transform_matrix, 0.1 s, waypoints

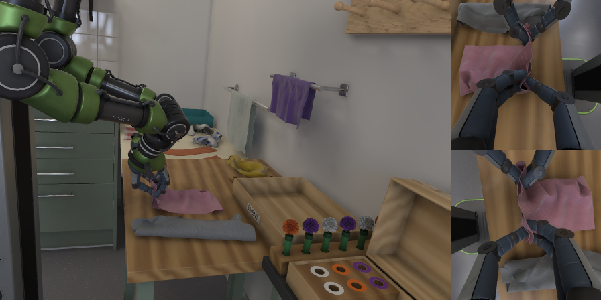R 255 -13 63, 19 41 -89, 98 0 21, 0, tips 0 -4 142, 12 7 145, -12 7 145. L 255 75 62, 17 -62 -77, -98 0 -21, 0, tips 0 4 142, 12 -8 145, -12 -8 145. Camera 199 -919 455, 25 93 -28, 97 -23 10
right matrix: -0.084 0.977 0.195 0.255 0.914 -0.002 0.406 -0.013 0.398 0.212 -0.893 0.063; gripper: 0.000; thumb: 0.000 -0.004 0.142; index: 0.012 0.007 0.145; middle: -0.012 0.007 0.145
left matrix: -0.132 -0.977 0.165 0.255 -0.787 0.002 -0.617 0.075 0.603 -0.211 -0.769 0.062; gripper: 0.000; thumb: 0.000 0.004 0.142; index: 0.012 -0.008 0.145; middle: -0.012 -0.008 0.145

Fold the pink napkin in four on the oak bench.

right matrix: -0.082 0.981 0.178 0.239 0.912 0.001 0.409 -0.013 0.401 0.196 -0.895 0.050; thumb: 0.000 0.005 0.137; index: 0.012 -0.002 0.141; middle: -0.012 -0.002 0.142
left matrix: -0.121 -0.981 0.154 0.239 -0.788 0.001 -0.615 0.075 0.603 -0.195 -0.773 0.050; thumb: 0.000 -0.004 0.138; index: 0.012 0.001 0.141; middle: -0.012 0.001 0.141
